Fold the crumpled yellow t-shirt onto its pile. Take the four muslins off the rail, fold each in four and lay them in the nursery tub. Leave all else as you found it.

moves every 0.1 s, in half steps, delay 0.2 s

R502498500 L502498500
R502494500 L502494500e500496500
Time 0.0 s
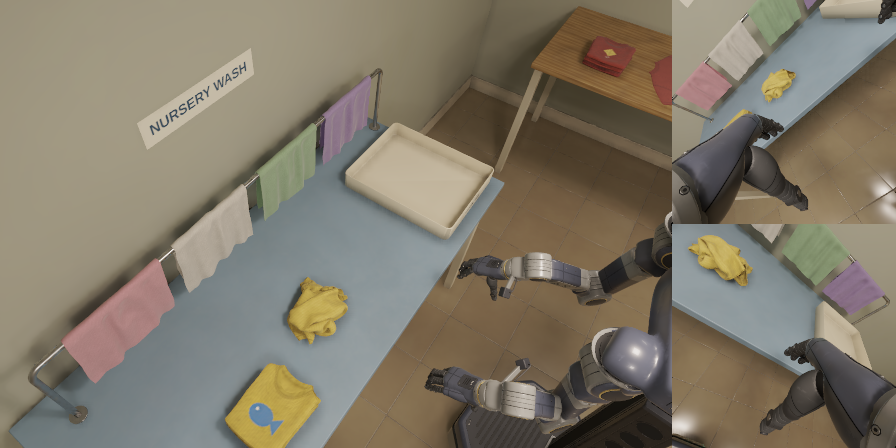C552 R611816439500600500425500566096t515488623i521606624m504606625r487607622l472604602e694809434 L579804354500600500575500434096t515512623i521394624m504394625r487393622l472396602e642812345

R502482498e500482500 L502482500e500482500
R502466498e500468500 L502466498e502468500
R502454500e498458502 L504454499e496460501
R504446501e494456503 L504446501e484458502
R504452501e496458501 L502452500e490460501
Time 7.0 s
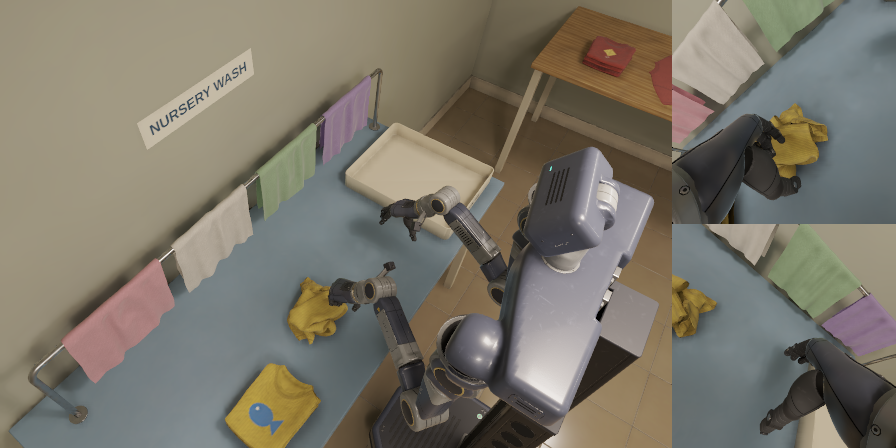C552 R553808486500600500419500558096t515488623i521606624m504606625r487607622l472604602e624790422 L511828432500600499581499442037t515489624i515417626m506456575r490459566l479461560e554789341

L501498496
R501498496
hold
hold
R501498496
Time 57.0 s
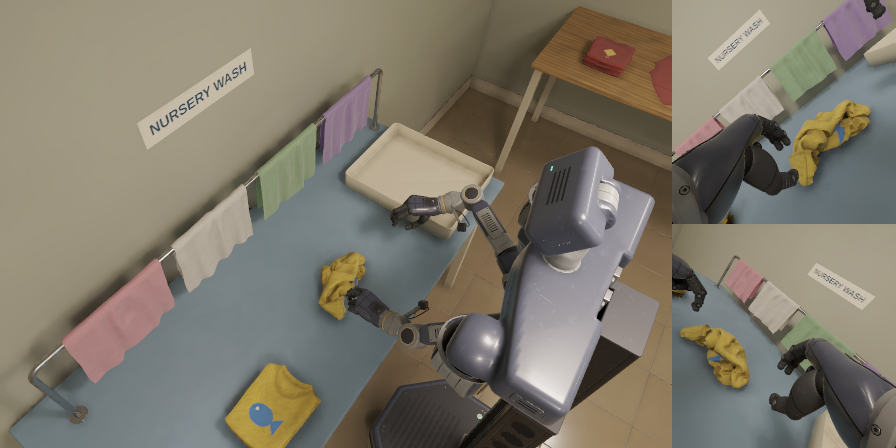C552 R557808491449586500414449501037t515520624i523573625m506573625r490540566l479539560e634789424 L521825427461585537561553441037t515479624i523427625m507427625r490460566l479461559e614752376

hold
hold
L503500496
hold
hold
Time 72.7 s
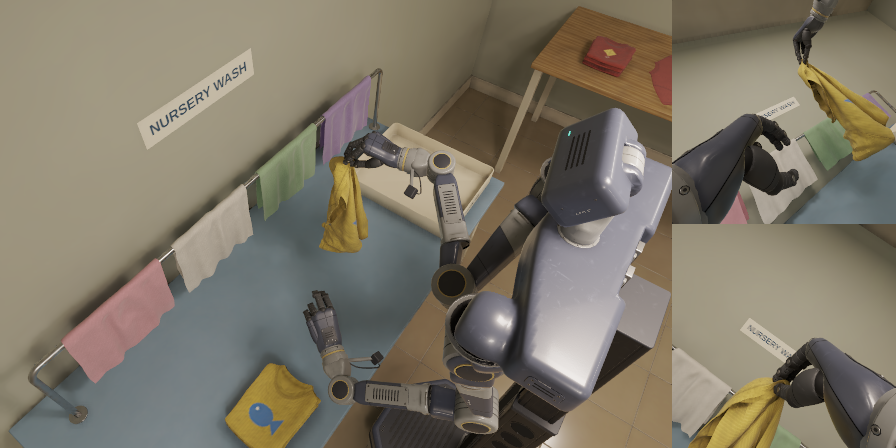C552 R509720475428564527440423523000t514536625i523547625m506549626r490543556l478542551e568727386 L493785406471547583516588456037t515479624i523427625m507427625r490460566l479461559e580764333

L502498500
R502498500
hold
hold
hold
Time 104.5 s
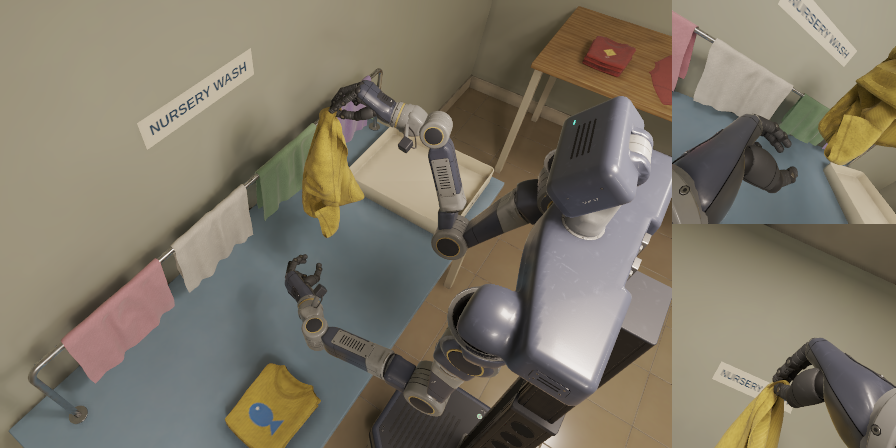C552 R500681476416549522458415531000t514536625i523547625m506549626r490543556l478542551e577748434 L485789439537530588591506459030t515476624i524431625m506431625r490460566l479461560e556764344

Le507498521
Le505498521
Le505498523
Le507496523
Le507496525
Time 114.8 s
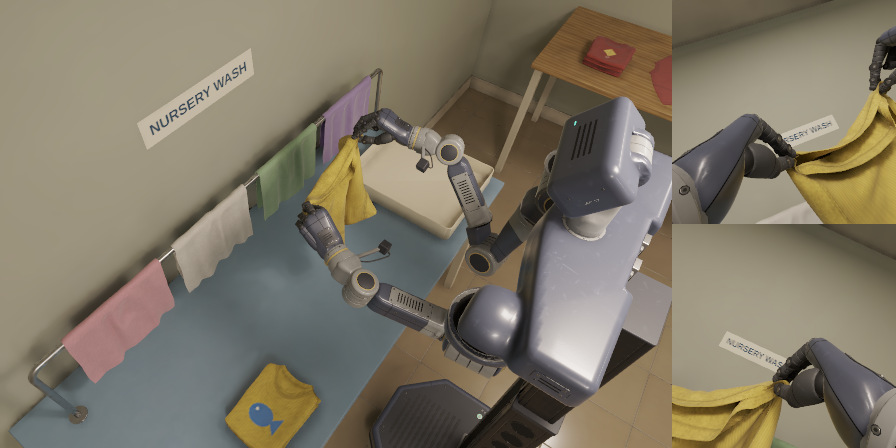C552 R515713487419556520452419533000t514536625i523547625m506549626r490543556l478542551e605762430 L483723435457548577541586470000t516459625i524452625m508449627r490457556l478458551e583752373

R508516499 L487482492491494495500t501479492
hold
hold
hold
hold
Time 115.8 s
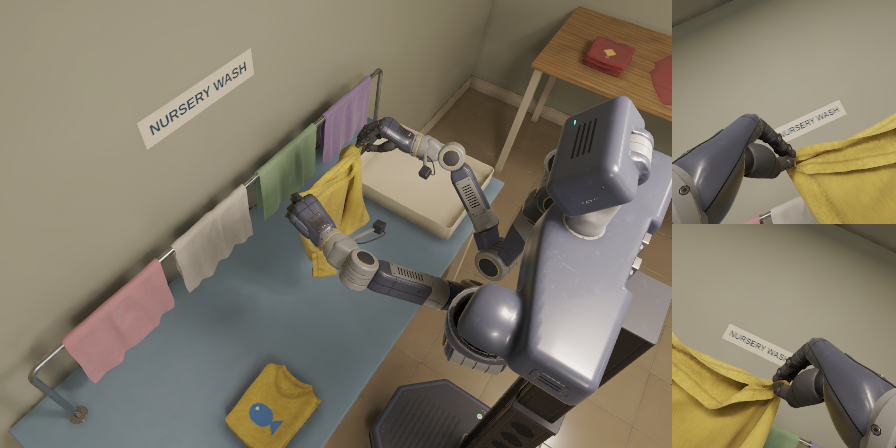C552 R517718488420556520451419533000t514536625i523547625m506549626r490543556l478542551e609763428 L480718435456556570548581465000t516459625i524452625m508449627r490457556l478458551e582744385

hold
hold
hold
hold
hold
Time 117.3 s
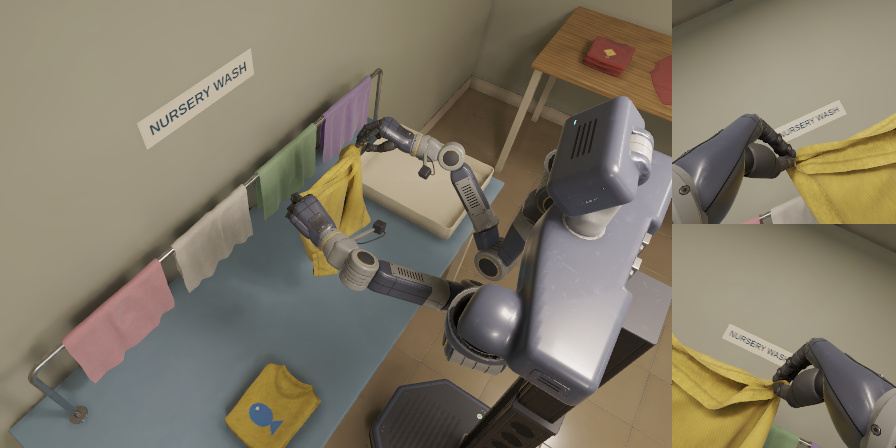C552 R517718488420556520451419533000t514536625i523547625m506549626r490543556l478542551e609763428 L480718434456556570548581465000t516459625i524452625m508449627r490457556l478458551e582744385

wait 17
Le491510491
Le478532469
L501498496e468546451
Le463546444
L501498496e461540444
Le461534446
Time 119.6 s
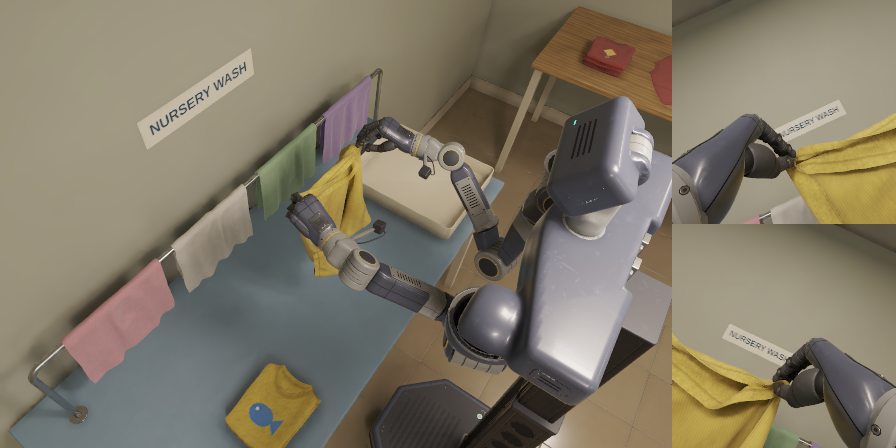C552 R517718488420556520451419533000t514536625i523547625m506549626r490543556l478542551e609763428 L480718434456557570548581465000t516459625i524452625m508449627r490457556l478458551e576753375

L502498498e462528450
Le466522457
Le467518461
Le469514463
Le472510468
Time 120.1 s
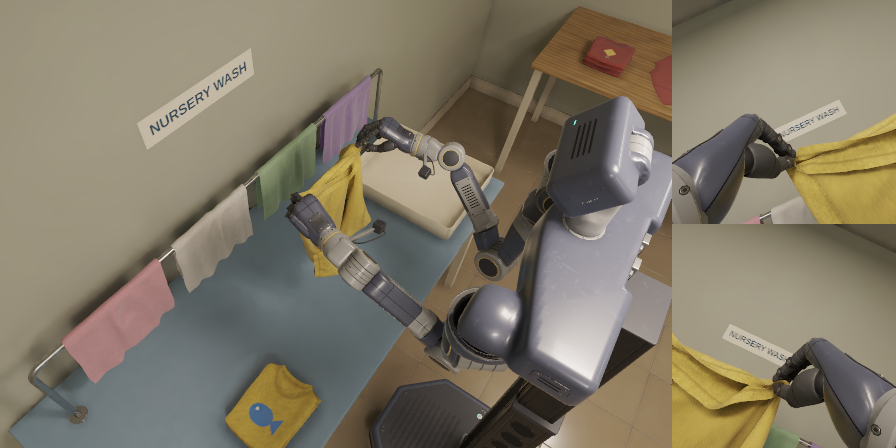C552 R517718488420556520451419533000t514536625i523547625m506549626r490543556l478542551e609763428 L480718434456557570548581465000t516459625i524452625m508449627r490457556l478458551e566761362

Le474508470
Le475508474
Le477506477
Le479504479
Le481502479
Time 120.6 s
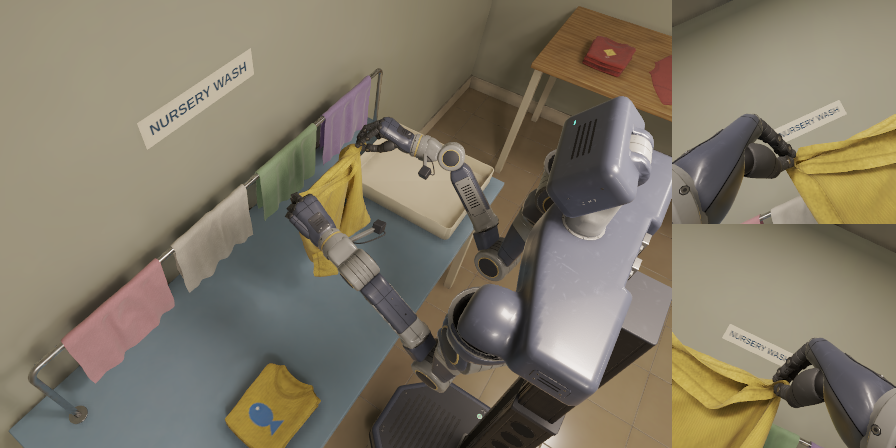C552 R517718488420556520451419533000t514536625i523547625m506549626r490543556l478542551e609763428 L480718434456557570548581465000t516459625i524452625m508449627r490457556l478458551e559763354

hold
hold
hold
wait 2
R500502502495500493500 L494502497495500495500
R499508508492502487500 L490508497489498490500
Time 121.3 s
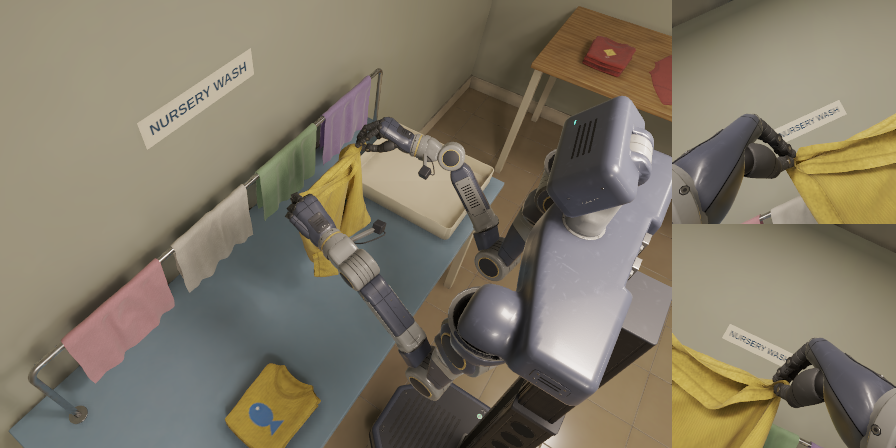C552 R517718488420556520451419533000t514536625i523547625m506549626r490543556l478542551e609763428 L480718434456556570548581465000t516459625i524452625m508449627r490457556l478458551e557763351

R498510512492504485500 L488510498488496486500
R498510514492504485500 L488510498488496486500
R498510512490504484500 L488510496490498486500
R500510512490502484500 L488510496488498486500
R501508510492502485500 L488510496488498488500
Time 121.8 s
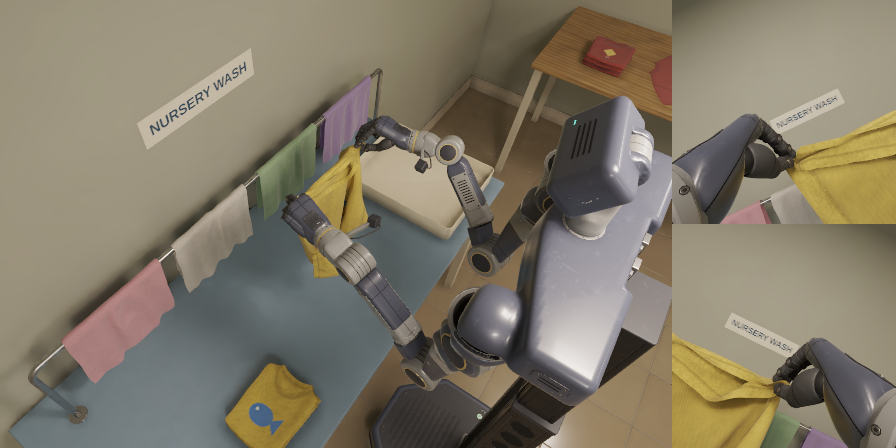C552 R516721491428567517443428540000t514536625i523547625m506549626r490543556l478542551e603761432 L477722434461567563556571459000t516459625i524452625m508449627r490457556l478458551e553761357

R498510512492504485500 L488510496488496488500
R498510512492504485500 L486510496488496486500
R499508510492502485500 L488508496490498486500
R499504506 L492504497493498493500
L499500496
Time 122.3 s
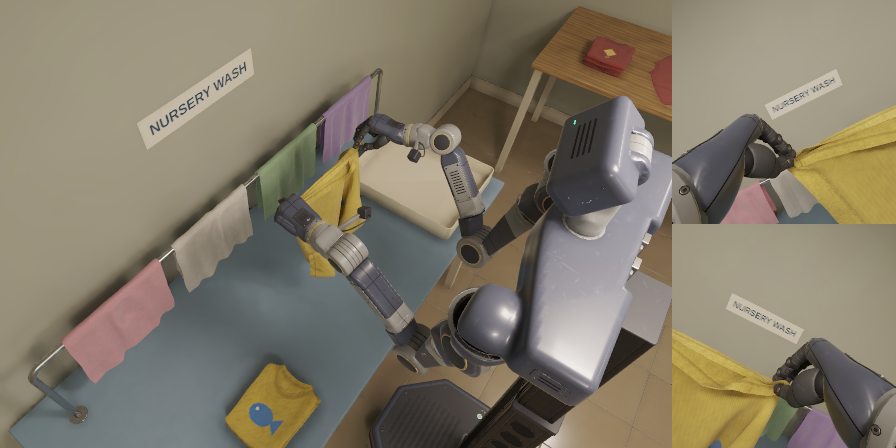C552 R516725494439578512434441547000t514536625i523547625m506549626r490543556l478542551e595758436 L473725434469578554566559453000t516459625i524452625m509449627r490457556l478458551e548758365

R506496499500502498500
hold
hold
hold
R502500500
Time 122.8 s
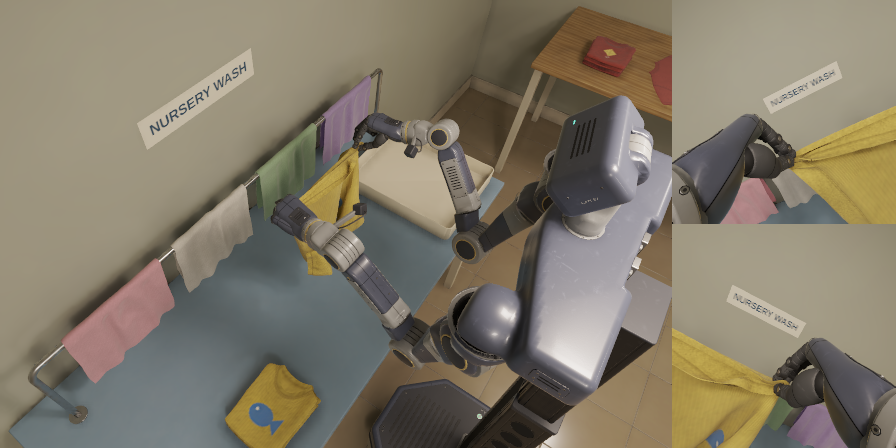C552 R516725494442580511433444549000t514536625i523548625m506549626r490543556l478542551e594757437 L473726433470580552567556452000t516459625i524452625m509449627r490457556l478458551e548758365

hold
L502496498
R504496499e490506503 Le489506505
Re483510506 L503496496e486512510
Re482514512 Le485514518
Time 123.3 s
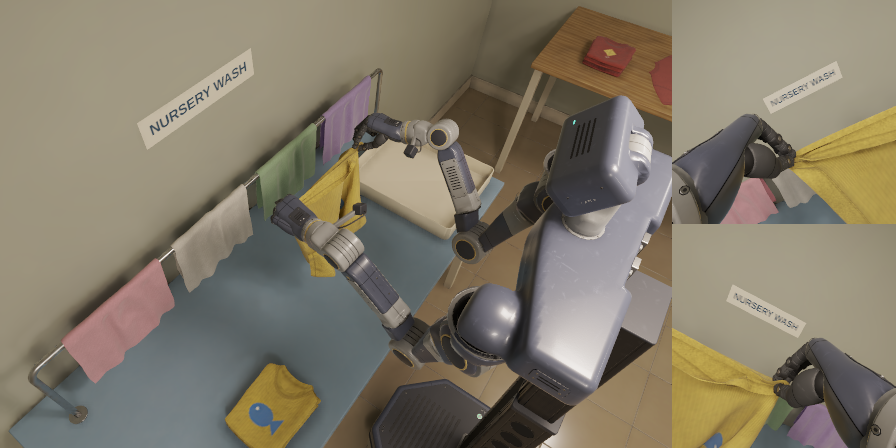C552 R516726494442581511433444549000t514536625i523548625m506549626r490543556l478542551e594758437 L473726434470580552567556452000t516459625i524452625m509449627r490457556l478458551e547758366

Re480516513 Le485514522
Re476518515 Le480516526
Re473518518 Le478518527
Re473518520 Le478518529
Re471518520 Le478516529
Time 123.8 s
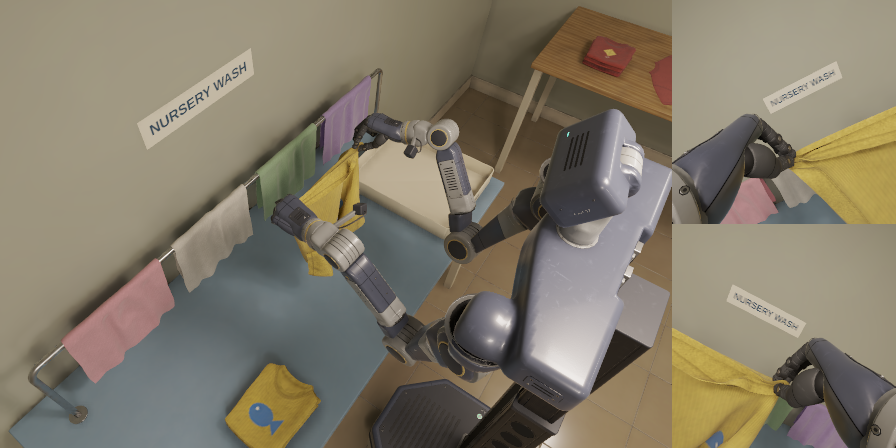C552 R516726494442581511433444549000t515536625i523548625m506549626r490543556l478542551e588763441 L472726433470580552567556452000t516459625i524452625m509449627r490457556l478458551e543763371

Re471516520 Le478516529
Re475514519 Le478514527
Re477512517 Le481512524
R502498498e480512515 Le481510522
Re484510512 Le483508518
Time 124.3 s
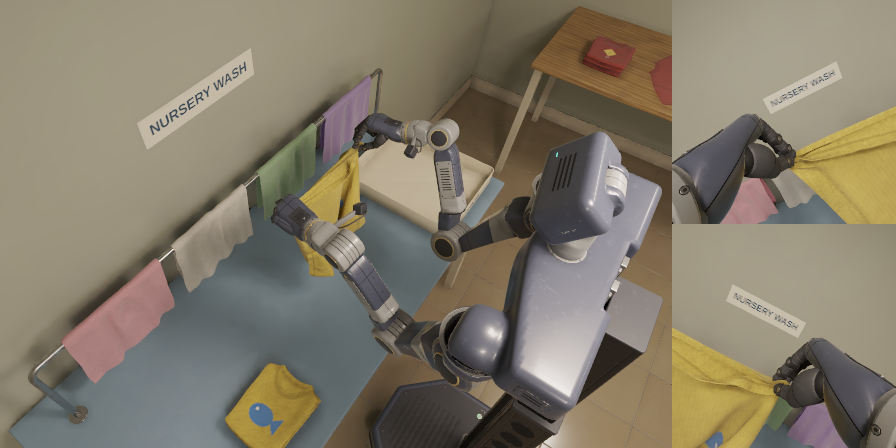C552 R516726494442581511433444549000t515536625i523548625m506549626r490543556l478542551e581767446 L473726433470580552567556452000t516459625i524452625m509449627r490457556l478458551e538768378

Re488506511 L501498496e488506512
Le493504507
hold
L503498496
hold
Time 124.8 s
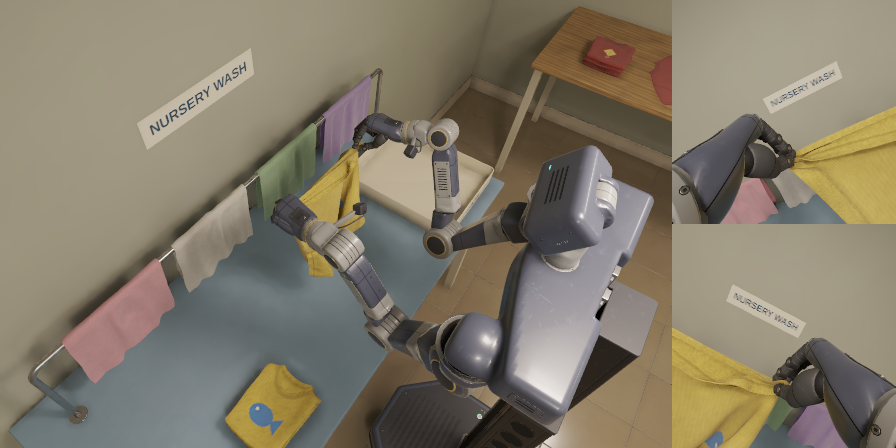C552 R516726494442581511433444549000t515536625i523548625m506549626r490543556l478542551e578769448 L472726433470580552567556452000t516459625i524452625m509449627r490457556l478458551e535769381

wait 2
B500499501
B499496506
B499491514
B498484523
B497478532
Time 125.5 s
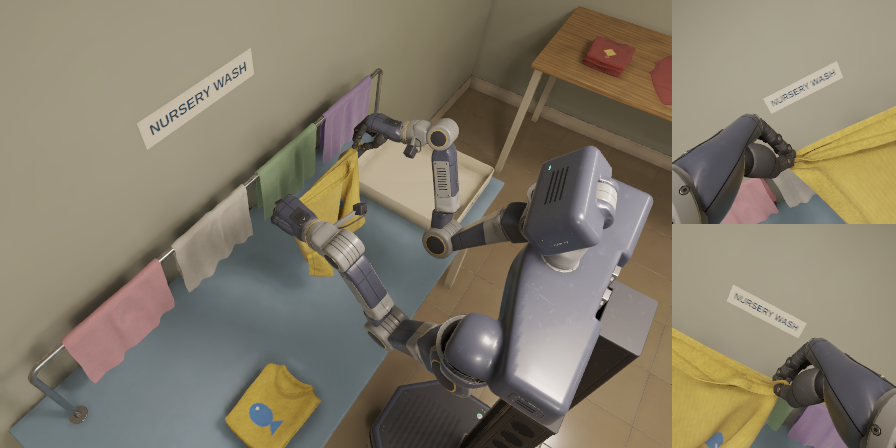C552 R515725494442581511432444548000t515536625i523548625m506549626r490543556l478542551e577769449 L472726432470580552568556453000t516459625i524452625m509449627r490457556l478458551e536769381

B497472541
B497467548
B496463555
B496459561
B496455567
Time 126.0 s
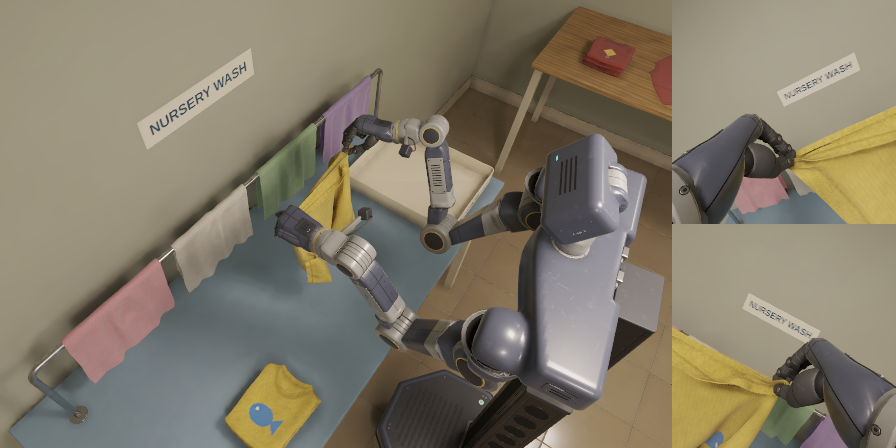C552 R507725490441581502426444537000t515536625i523548625m506549626r490543556l478542551e575769455 L474726422462580547574556464000t516459625i524452625m509449627r490457556l478458551e545769382

B496451571
R503500505500500502500 B496449575
B496448577
B496447579
B496446580
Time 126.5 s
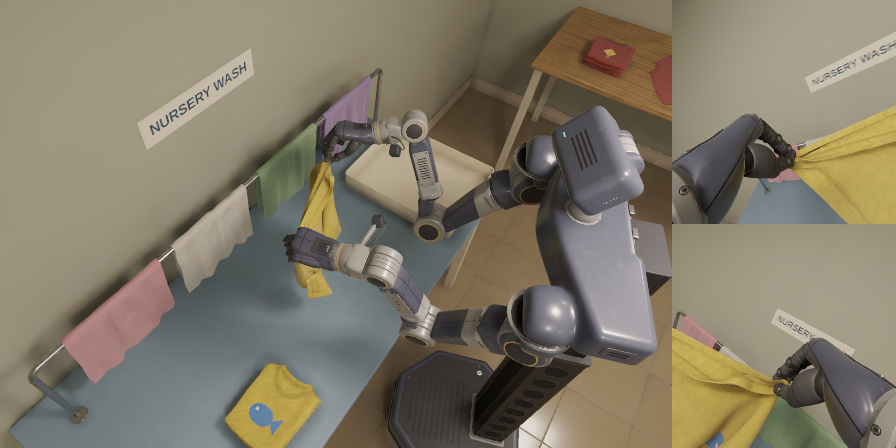C552 R494725479442580486419444516000t515537625i523548625m506549626r490543556l478542551e569769464 L480726405451580535581556485000t516459625i524452625m509449627r490457556l478458551e560769385

B496446579
B496447577
B496449575
B496452572
B496455567
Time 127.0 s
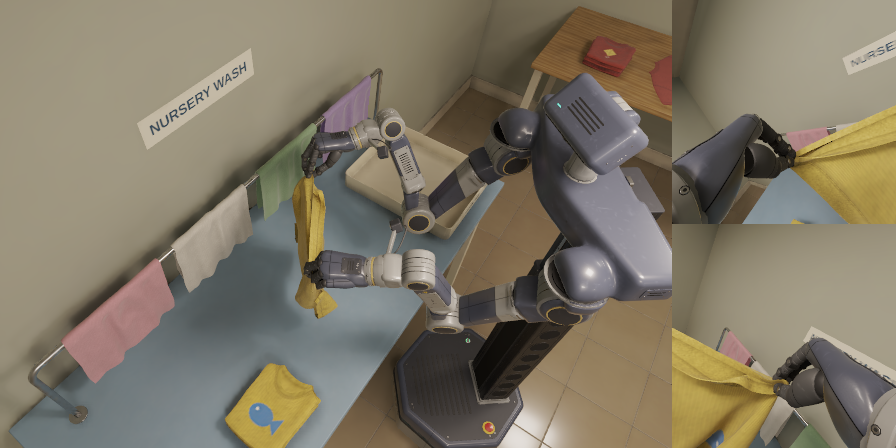C552 R483726464449580469418444490000t515537625i523548625m506549626r490543556l478542551e559769472 L492726390443580518582556510000t516459625i524451625m509449627r490457556l478458551e575769394

B496458561
B497462555
B497467548
B497473541
B497478533
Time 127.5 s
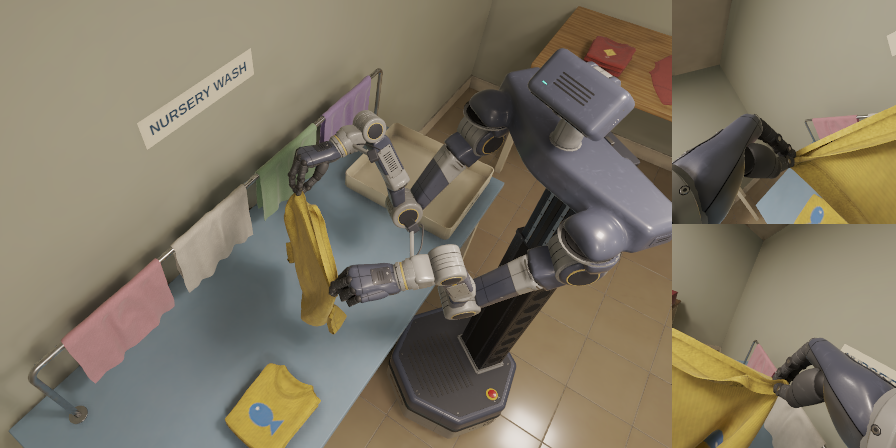C552 R477726450458580457422444471000t515537625i523548625m506549626r490543556l478542551e550769476 L504726380440580504577556529000t516459625i524452625m508449627r490457556l478458551e583769404

B498484524
B499490515
B499496507
hold
hold
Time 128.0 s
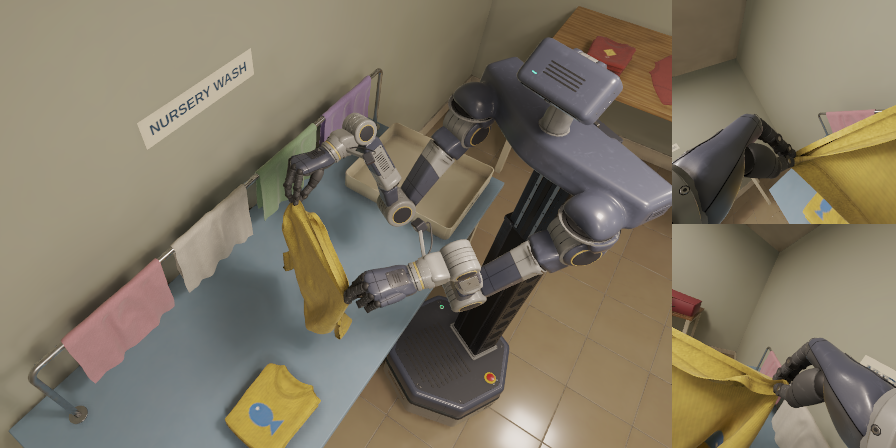C552 R476726444462580454425444464000t515537625i523548625m506549626r490543556l478542551e547769477 L510726377440580498574556537000t516459625i524451625m508449627r490457556l478458551e586769407

hold
hold
hold
R502498502500500500500
R490500503500496500500 L502500512500496500500
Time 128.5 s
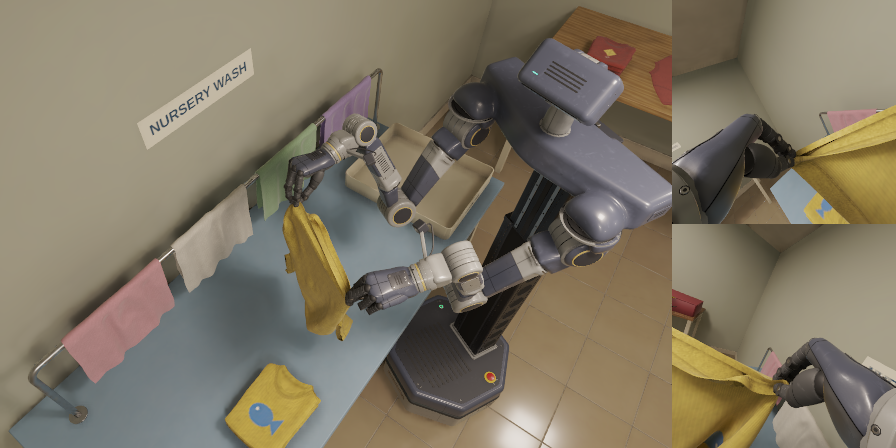C552 R477726443462580454426444463000t515537625i523548625m506549626r490543556l478542551e547769477 L510726376440580498574556537000t516459625i524451625m508449627r490457556l478458551e586769407

R463502505500488502500 L499502538498486502500
R442504510499482506500 L498504558496480501500
R434504513497480506500 L497504566496478501500
R432504511497480506500 L495504566496478501500
R434504509499480506500 L497506564496478501500
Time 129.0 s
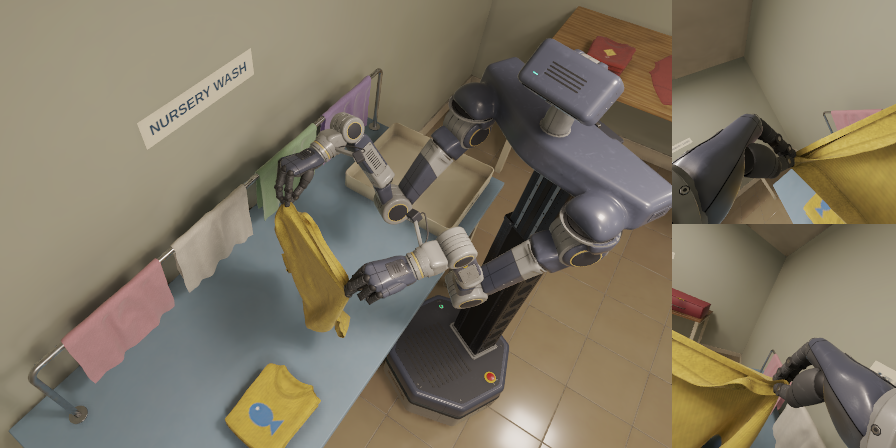C552 R468727444466580450430443456000t515537625i523548625m506549626r490543556l478542551e541765479 L510727385440579490569558544000t516459625i524452625m508449626r490457556l478458551e589772415

R434504507499478506500 L497506562496478501500
R434504507497478506500 L498504560496478501500
R449502505497484504500 L499502548498482502500
R477500503 L501498524
hold
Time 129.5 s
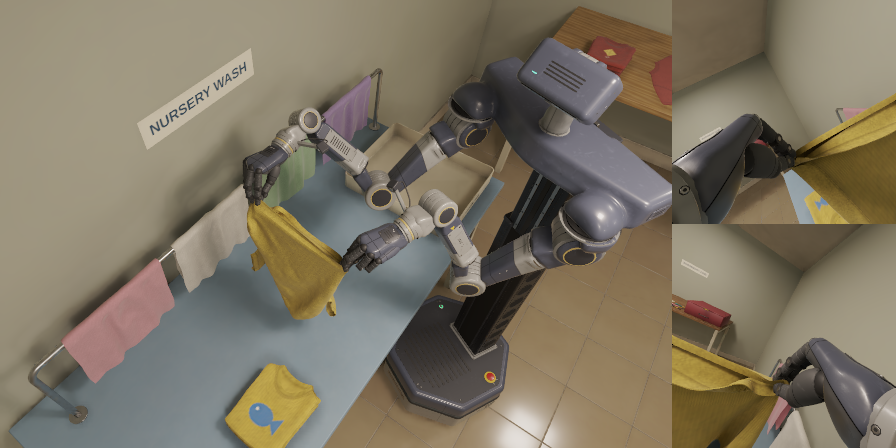C552 R449728446474578443442440444000t515537625i523548625m506549626r490543556l478542551e531755484 L508728402442578475558561555000t516459625i524452625m508449626r490457556l478458551e591772424

R504496499
L507500495
R502498498500500502500
hold
hold
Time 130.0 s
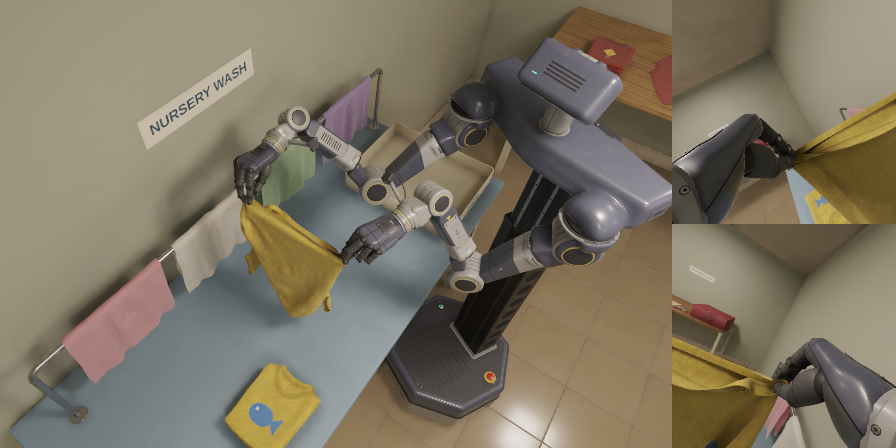C552 R447728446474578442444440444000t515537625i523548625m506549626r490543556l478542551e530755484 L508728404442578474556561556000t515460625i524452625m508449626r490457556l478458551e591772424

R504498501
hold
hold
hold
hold
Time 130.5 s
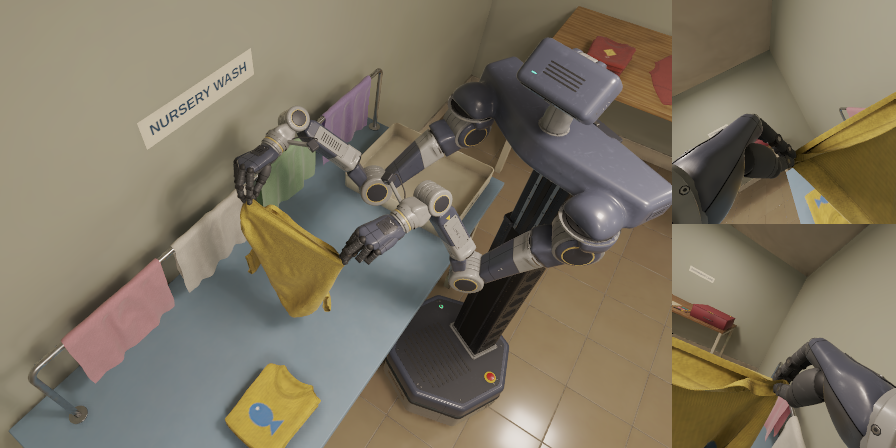C552 R447728446474577442444439444000t515537625i523548625m506549626r490543556l478542551e530755484 L508728404442578474557561556000t516460625i524452625m508449626r490457556l478458551e591772424

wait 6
R561524581 L559526585
R619550658 L613552663
R616546653 L612544657
R574522593 L571522597
R482480469e480476485 L480480469
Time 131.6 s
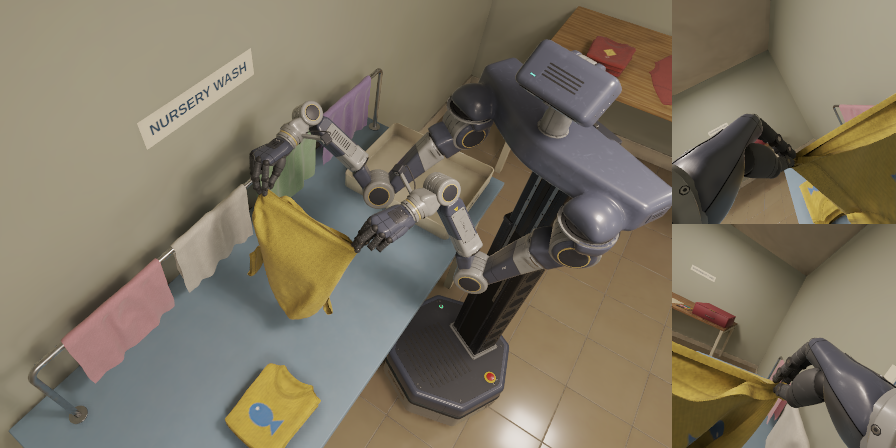C552 R462735467473577443444439444000t515537625i523548625m506549626r490543556l478542551e539768493 L522736425442577474557561556000t515460625i524452625m508449626r490457556l478458551e603778430

R396436350e441422445 L396436348501500496500
R378428318 L380428318
R414452365 L414450365502500500500
R487490474 L486490472
R571532597 L573532597
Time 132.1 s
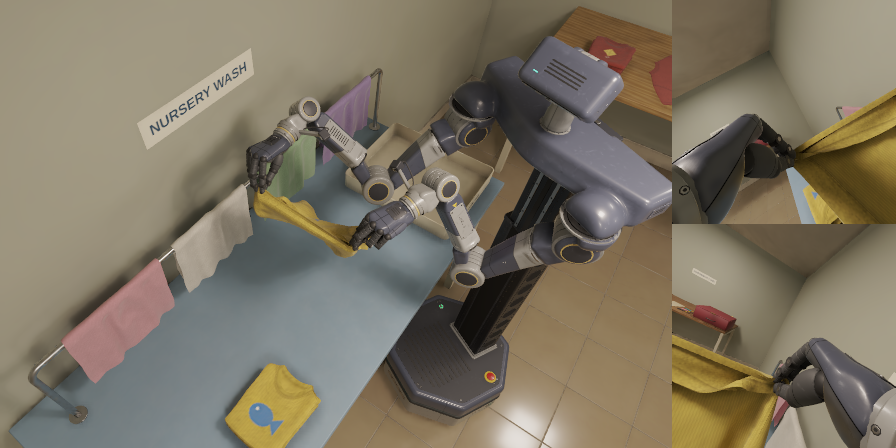C552 R448726447475578443444440443000t515537625i523548625m506549626r490543556l478542551e529752484 L507726405444579474557560556000t515459625i524452625m508449626r490457556l478458551e587769425

R620562668 L622560668
R610556653 L608556652
R571538599 L569538596
R490496484 L490494483
R408444364 L406444364
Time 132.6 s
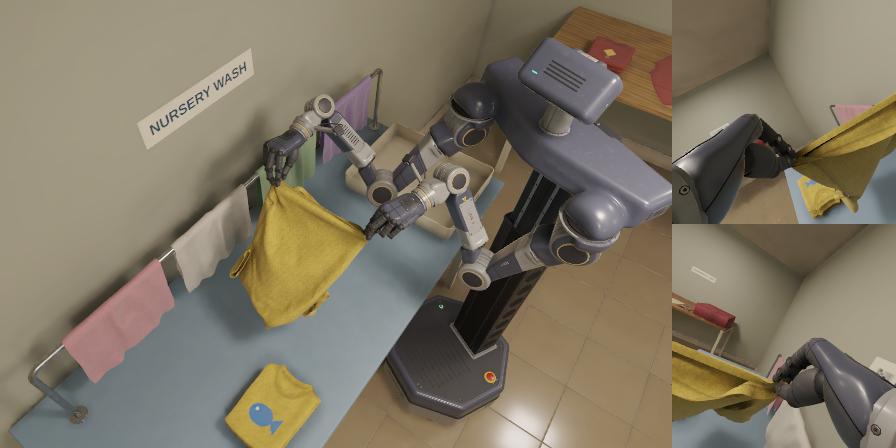C552 R467736474473577442444438445000t515537625i523548625m506548626r490543556l478542551e540769494 L527736432442577474556562555000t515460625i524452625m508449626r490457556l478458551e604779431

R381428322e440408439 L381430322
R417458371e462430452 L415456367
R466486441 L464484437
R503502496 L503502494
R518508519 L516508516
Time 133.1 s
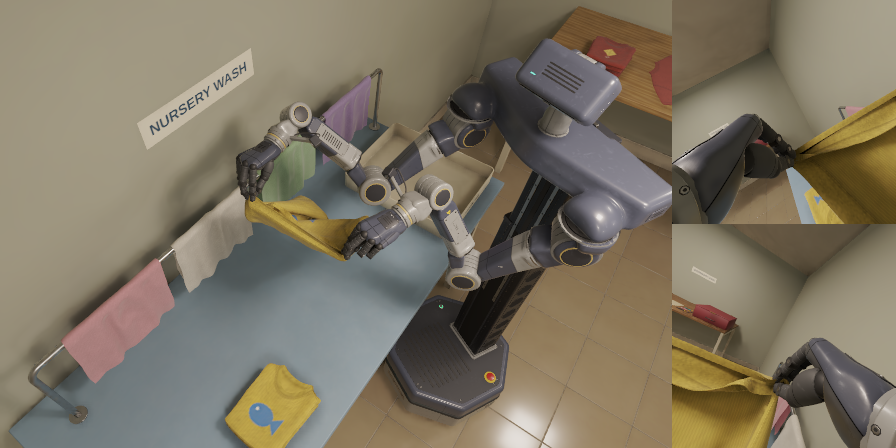C552 R446727444476578443444441443000t515537625i523548625m506549626r490543556l478542551e529753483 L506727403444579474557559557000t515459625i524452625m508449626r490457556l478458551e589770424

L511506512
hold
hold
hold
hold
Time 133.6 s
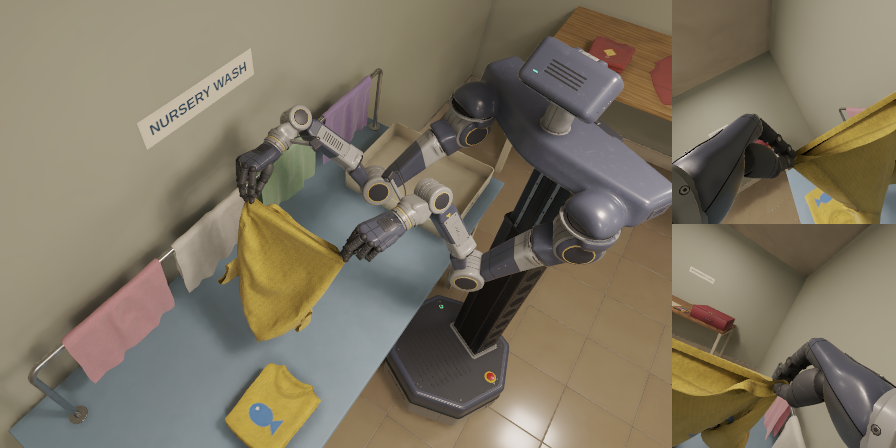C552 R448728447474577442444439444000t515537625i523548625m506548626r490543556l478542551e531755484 L507728405443578474557561556000t515459625i524452625m508449626r490457556l478458551e591772424

hold
hold
hold
R504498499 L505498497
hold
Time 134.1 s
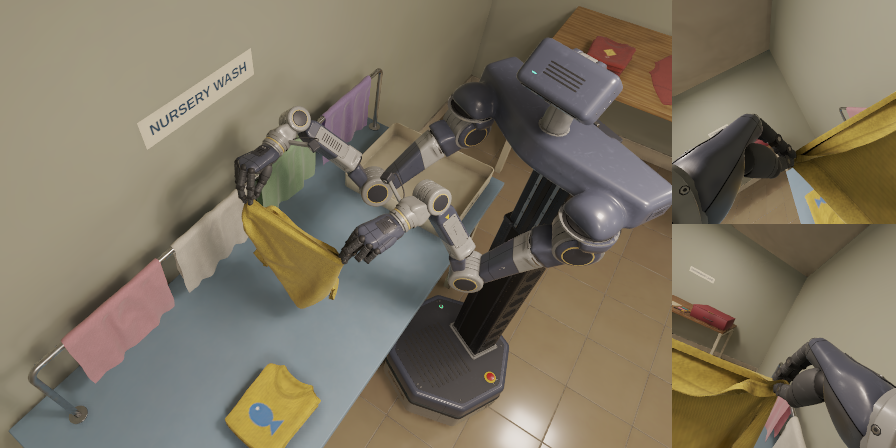C552 R448728446474577442444439444000t515537625i523548625m506549626r490543556l478542551e531755484 L507728405443578474557561556000t515459625i524452625m508449626r490457556l478458551e591772424

hold
hold
hold
hold
L504498499
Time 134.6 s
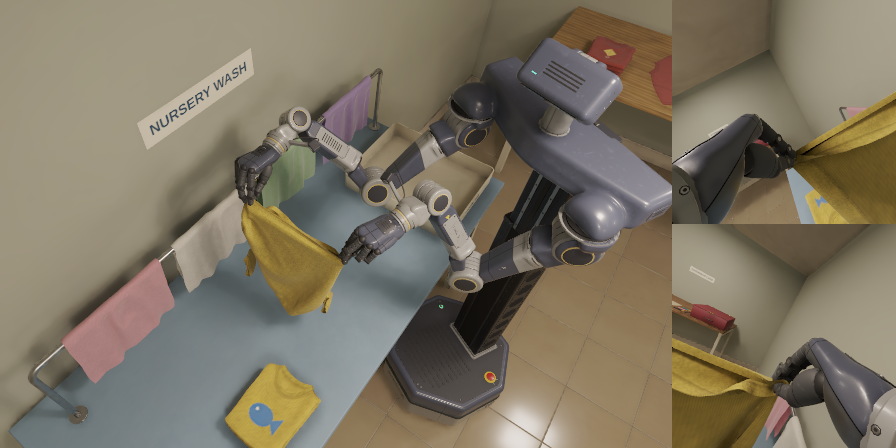C552 R448728446474577442444439444000t515537625i523548625m506548626r490543556l478542551e531755484 L507728404443578474557560556000t515459625i524452625m508449626r490457556l478458551e591772424

hold
hold
hold
hold
hold
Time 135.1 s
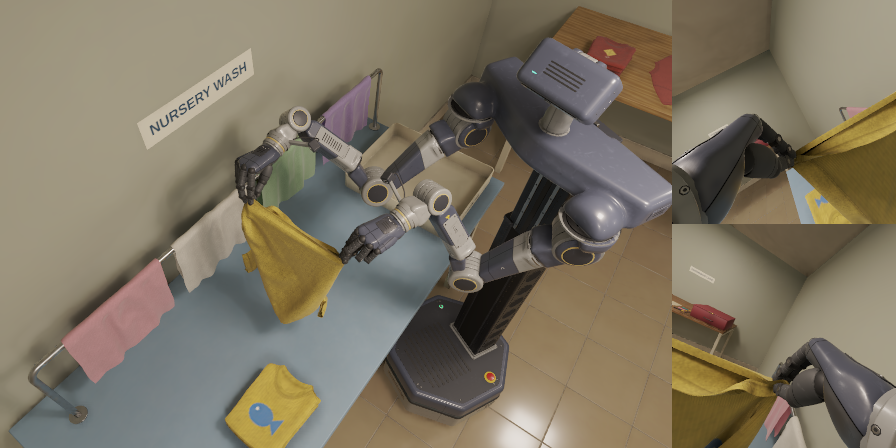C552 R448728446474577442444439444000t515537625i523548625m506548626r490543556l478542551e531755484 L507728404443578474557560556000t515459625i524452625m508449626r490457556l478458551e591772424

hold
hold
hold
hold
hold
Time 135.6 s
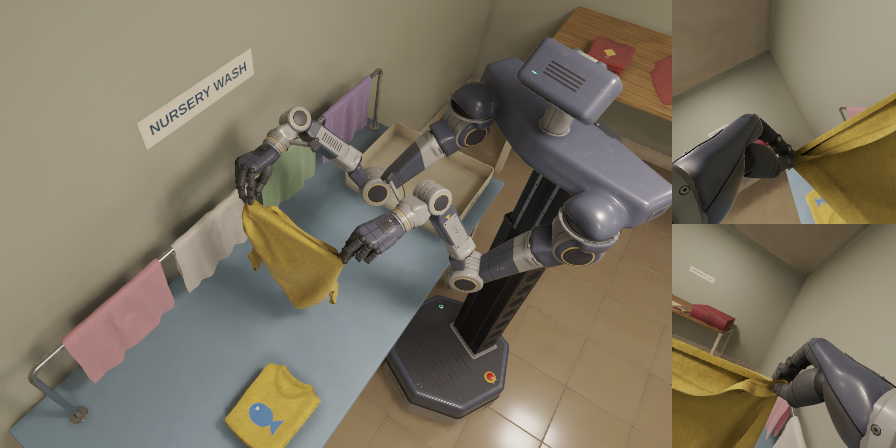C552 R448728446474577442444439444000t515537625i523548625m506548626r490543556l478542551e531755484 L507728404443578474557560556000t515459625i524452625m508449626r490457556l478458551e591772424

hold
hold
hold
hold
hold
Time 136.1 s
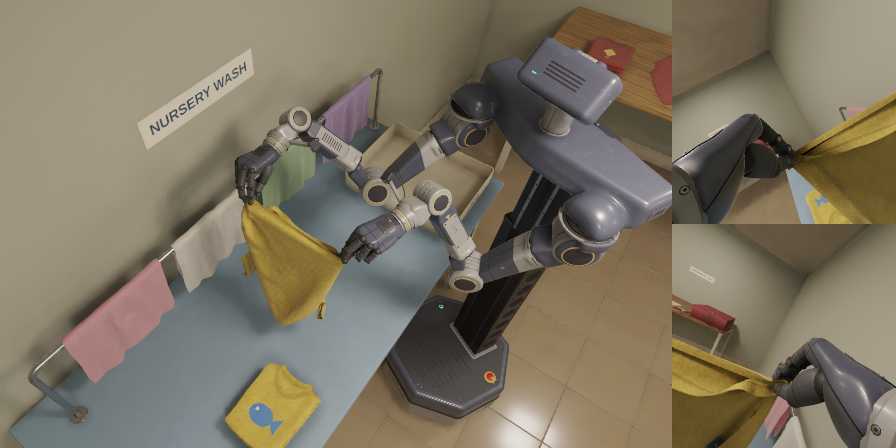C552 R448728446474577442444439444000t515537625i523548625m506548626r490543556l478542551e531755484 L507728404443578474557560556000t515459625i524452625m508449626r490457556l478458551e591772424

hold
hold
hold
hold
hold
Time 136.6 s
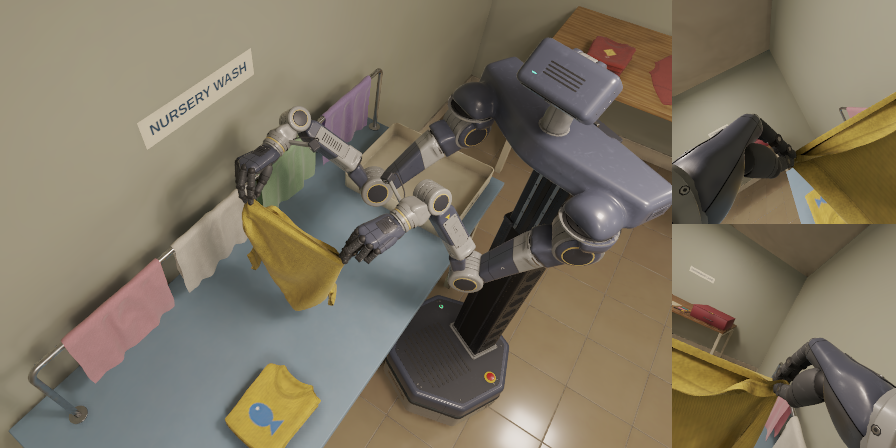C552 R448728446474577442444439444000t515537625i523548625m506548626r490543556l478542551e531755484 L507728404443578474557560556000t515459625i524452625m508449626r490457556l478458551e591772424

hold
hold
hold
hold
hold
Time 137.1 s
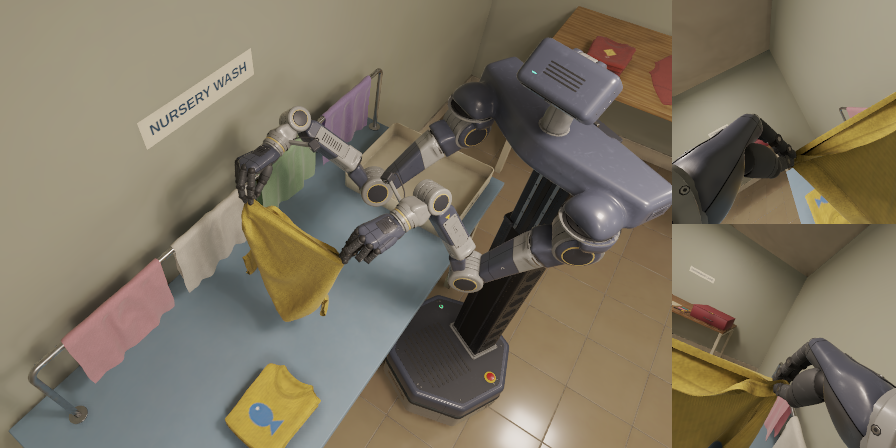C552 R448728446474577442444439444000t515537625i523548625m506548626r490543556l478542551e531755484 L507728404443578474557560556000t515459625i524452625m508449626r490457556l478458551e591772424

hold
hold
hold
hold
hold
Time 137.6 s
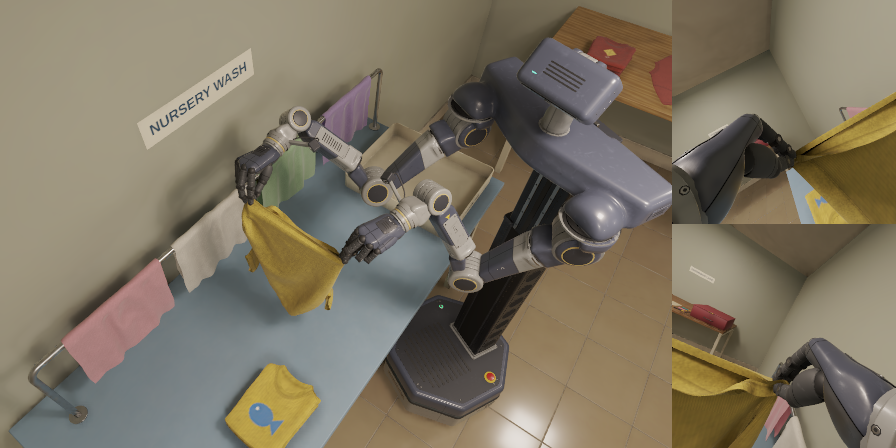C552 R448728446474577442444439444000t515537625i523548625m506548626r490543556l478542551e531755484 L507728404443578474557560556000t515459625i524452625m508449626r490457556l478458551e591772424

hold
hold
hold
hold
R498530488 L498530488
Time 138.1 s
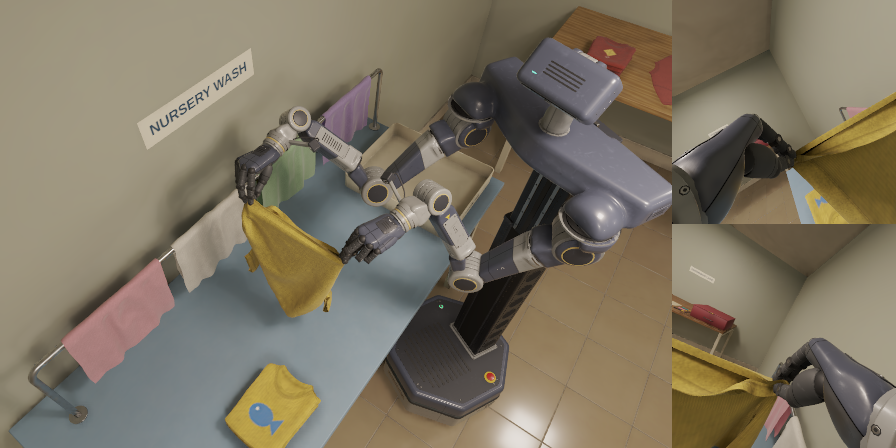C552 R448728446474577442444439444000t515537625i523548625m506548626r490543556l478542551e531755484 L507728404443578474557560556000t515459625i524452625m508449626r490457556l478458551e591772424

R491560479 L491560479
R491570479 L491570479
R496566485 L494568485
R501566492 L501566494
R506564501 L506564501
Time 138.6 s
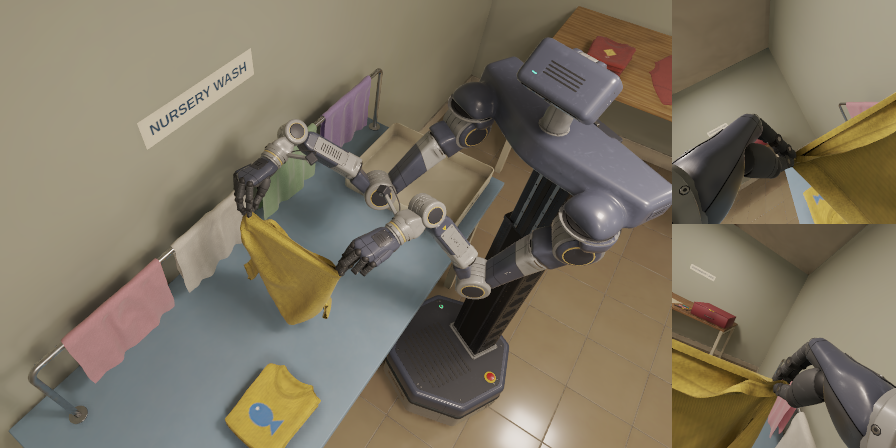C552 R446741442474578442444440444000t515537625i523548625m506548626r490543556l478542551e535761484 L505741401443578474557560556000t515459625i524452625m508449626r490457556l478458551e600779420

R513562510 L511562510
R518560519 L518560519500502500500
R522558529 L522560527
R527558536500502500500 L528558534500502500500
R531558539 L531558539500502500500
